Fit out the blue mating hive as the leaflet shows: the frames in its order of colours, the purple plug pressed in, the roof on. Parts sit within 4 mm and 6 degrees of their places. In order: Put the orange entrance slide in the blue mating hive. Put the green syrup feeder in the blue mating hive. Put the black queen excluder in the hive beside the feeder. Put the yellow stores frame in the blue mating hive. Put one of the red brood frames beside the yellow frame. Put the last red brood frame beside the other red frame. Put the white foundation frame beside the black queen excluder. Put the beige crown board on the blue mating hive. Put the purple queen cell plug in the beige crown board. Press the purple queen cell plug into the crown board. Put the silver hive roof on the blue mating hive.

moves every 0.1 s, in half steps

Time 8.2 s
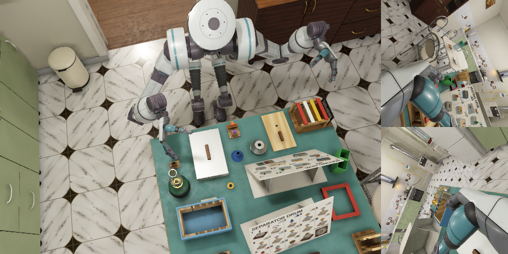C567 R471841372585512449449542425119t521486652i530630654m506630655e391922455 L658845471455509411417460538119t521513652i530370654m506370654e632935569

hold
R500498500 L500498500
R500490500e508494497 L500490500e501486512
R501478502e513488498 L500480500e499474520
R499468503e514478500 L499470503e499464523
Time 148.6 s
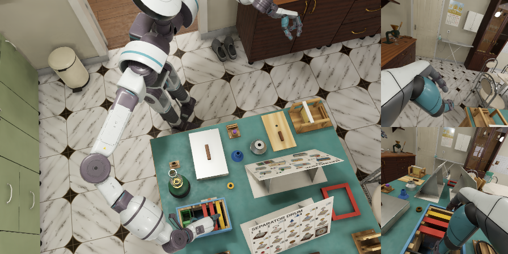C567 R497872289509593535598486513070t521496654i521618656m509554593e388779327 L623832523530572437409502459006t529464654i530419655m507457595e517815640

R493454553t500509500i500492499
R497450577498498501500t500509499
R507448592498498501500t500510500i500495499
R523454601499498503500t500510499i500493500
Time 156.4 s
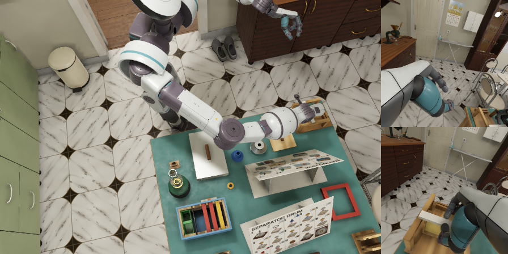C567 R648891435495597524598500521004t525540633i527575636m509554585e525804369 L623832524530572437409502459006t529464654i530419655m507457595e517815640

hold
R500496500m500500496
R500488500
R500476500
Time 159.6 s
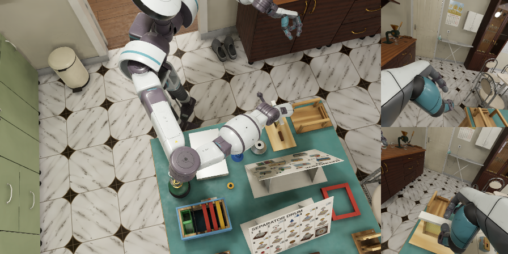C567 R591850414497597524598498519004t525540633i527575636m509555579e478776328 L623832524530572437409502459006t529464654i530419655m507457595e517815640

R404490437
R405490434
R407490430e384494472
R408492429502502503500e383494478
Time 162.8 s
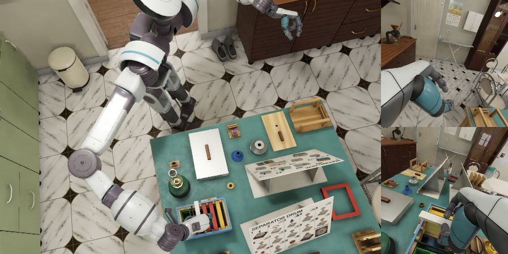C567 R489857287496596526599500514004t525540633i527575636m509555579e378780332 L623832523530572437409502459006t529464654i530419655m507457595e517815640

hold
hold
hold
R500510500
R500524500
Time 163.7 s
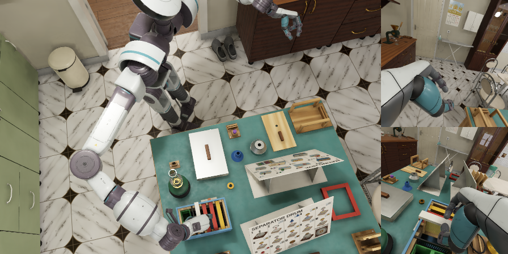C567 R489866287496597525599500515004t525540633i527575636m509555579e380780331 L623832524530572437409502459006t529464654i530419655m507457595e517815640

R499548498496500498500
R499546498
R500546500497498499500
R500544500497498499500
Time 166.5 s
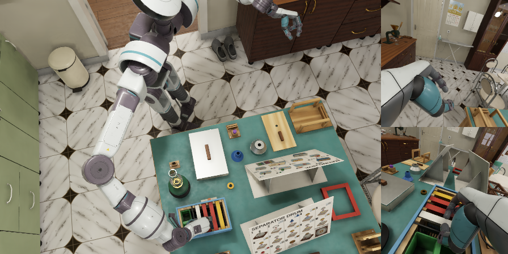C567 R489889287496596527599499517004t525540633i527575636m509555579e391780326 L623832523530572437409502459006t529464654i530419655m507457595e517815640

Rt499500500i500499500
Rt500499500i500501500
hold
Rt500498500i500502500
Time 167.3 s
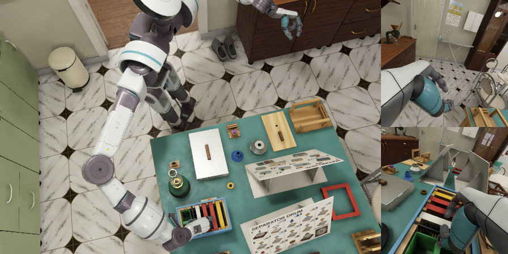C567 R489888287496596527599499517011t525536632i527579636m509555579e391780326 L623832524530572437409502459006t529464654i530419655m507457595e517815640

Rt500496501
hold
hold
R500490500
R500476500t500499501
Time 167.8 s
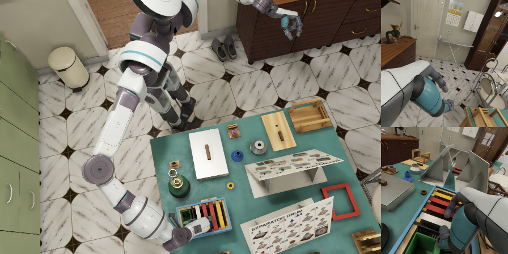C567 R489888288496596527599499517013t525534633i527580636m509555579e391780326 L623832524530572437409502459006t529464654i530419655m507457595e517815640

R500456500m500500501
R501444502500502500500t499503500i499501500m500499506e467504512 Le500498500
R508440509503512501500m500500507
R518446516507522500500m500500507
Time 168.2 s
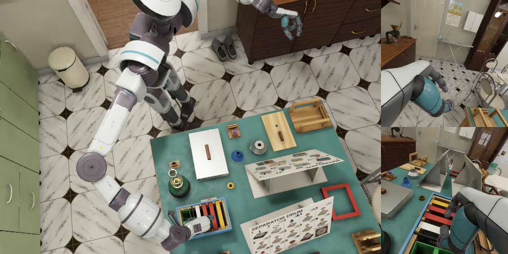C567 R491876288498596528599499511012t525536633i526580636m509555585e384781329 L623832524530572437409503459006t529464654i530419655m507457595e517815640

R522454521510530500500m500500507
R523458523512534499500m500499506
R523462523512536499500m500500505
R522464521512536499500
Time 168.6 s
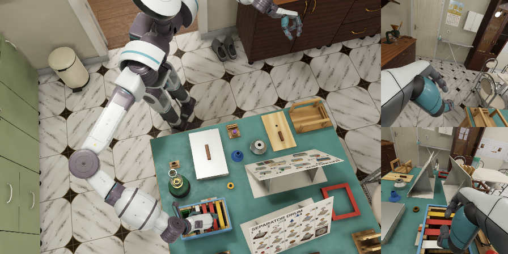C567 R496868293505594535599499487011t525536633i526581636m509554592e377780332 L623832523530572437409502459006t529464654i530419655m507457595e517815640

R522464521512536497500m500500501
R519466521512538497500
R519468521511538495500e465498519
R516468520509536496500
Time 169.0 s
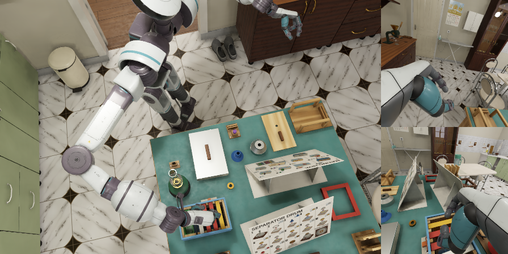C567 R500862297515591539594500465011t525536633i526581636m509554593e371779335 L623832524530572437409502459006t529464654i530419655m507457595e517815640

R518468519508536494500
R516470520510538493500
R517470522510538493500
R517470522510536493500
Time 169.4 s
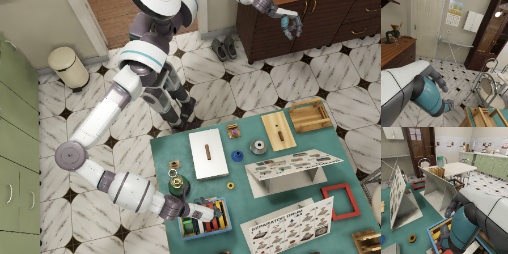C567 R504855302531587539579499439011t525536633i526581636m509554593e365776339 L623832524530572437409502459006t529464654i530419655m507457595e517815640

R517470522509536492500e482474512
R517470522509536492500e482476512
R517470522507536493500e482488512
R519472524507534493500e482508512
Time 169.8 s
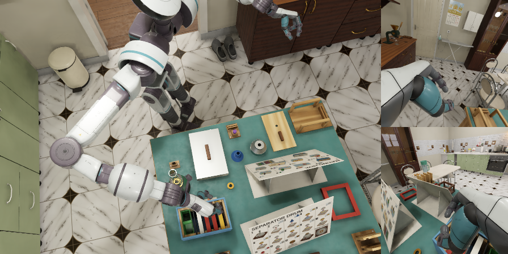C567 R508850305543583535564499423011t524536633i526581636m509554593e362771341 L623832524530572437409502459006t529464654i530419655m507457595e517815640

R519470524508534490500e482524512
R519470524508536490500e483524511
R520468525505538489500e488526508
R521472527505538489500
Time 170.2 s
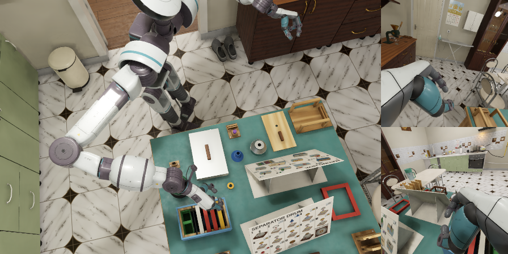C567 R513842310558578524540499408011t524536633i526581636m509554593e359776343 L623832524530572437409502459006t529464654i530419655m507457595e517815640

R524464528504536488500
R524468528503536491500
R522470526503532491500
R520472523503526493500
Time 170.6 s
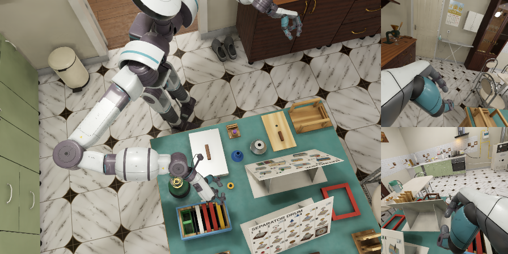C567 R517836314567573512519499402011t524536633i526581636m509554593e360782343 L623832524530572437409502459006t529464654i530419655m507457595e517815640

R515478519501520494500
R512486514501514497500
R507494507501508497500
hold
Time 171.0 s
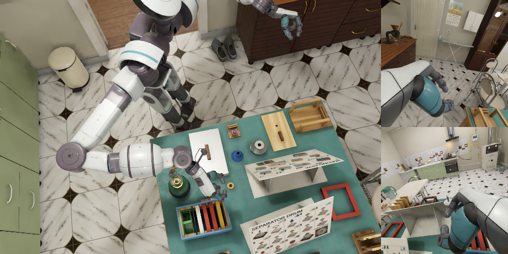C567 R520832317570571505509499400011t524536633i526581636m509554593e364783340 L623832524530572437409502459006t529464654i530419655m507457595e517815640

R500500500
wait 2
B499499498
B496498491
B491495479
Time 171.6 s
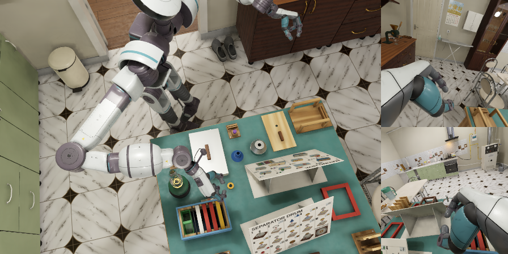C567 R518832316570571505508499400011t524536633i526581636m509554593e362783341 L623832522529572437408502460006t529464654i530419655m507457595e518815640

B485491466
B479487454
B474485444
B470483434
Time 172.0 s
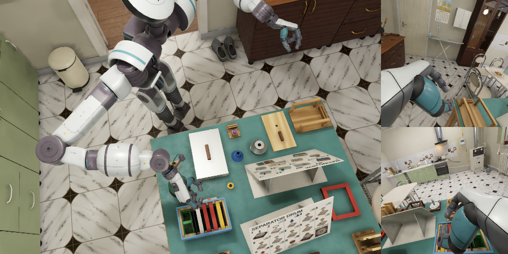C567 R494832309570571498498499400011t524536633i526581636m509554593e336783350 L619832503523572434405502469006t529464654i530419655m507457595e526815629

B466482427
B464481421
B462480418
B462480417
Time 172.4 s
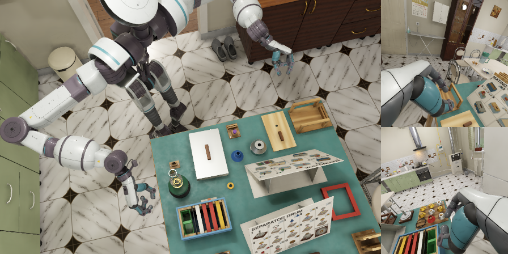C567 R432832301568571481474499403011t524536633i526581636m509554593e292783376 L599832460507572431400502493006t529464654i530419655m507457595e538815606

B462480418
B464481422
B467482427
B470483434
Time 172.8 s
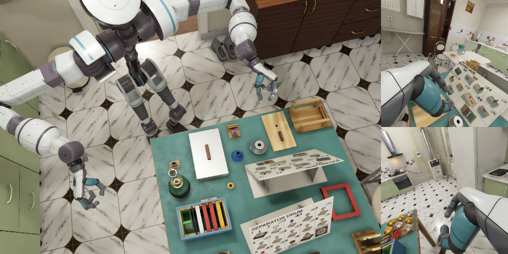C567 R373832307563570467454499411011t524536633i526581636m509554593e254783411 L571832426492572431401503515006t529464654i530419655m507457595e545815581

B474485442
B479488453
R502500499 B484491465
B490494478
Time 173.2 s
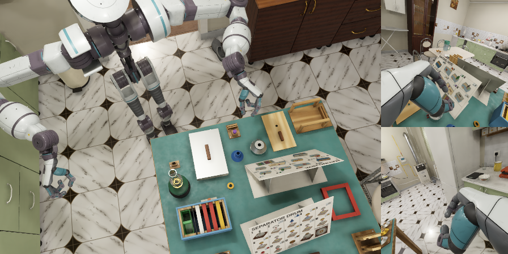C567 R337832318557570458442499419011t524536633i526581636m509554593e235783438 L550832408482572433404503528006t529464654i530419655m507457595e547815565

B496497490
hold
hold
hold
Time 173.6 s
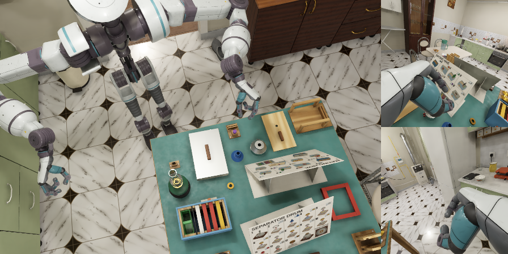C567 R334832319556571457440499420011t524536633i526581636m509554593e233783441 L548832405481572433405503530006t529464654i530419655m507457595e547815563

hold
hold
hold
hold
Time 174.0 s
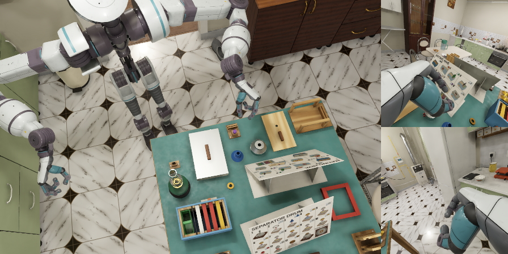C567 R334832319556571457440499420011t524536633i526581636m509554593e232783441 L548832405481572433405503530006t529464654i530419655m507457595e547815563

hold
L508510502500498500500
L516518509500496500500
L527534515502494499500
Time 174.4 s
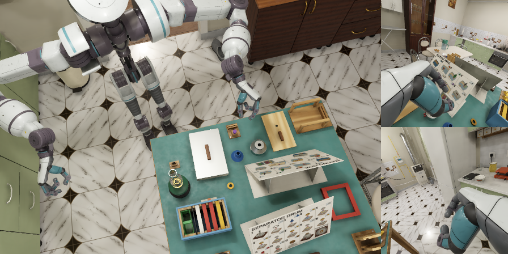C567 R334832319556571457440499420011t524536633i526581636m509554593e232783441 L550834406481572433404502529006t529464654i530419655m507457595e546816564

L540546519502490499500
L552564523502486499500e485516517
L561576526504482499500
L566582530506480498500
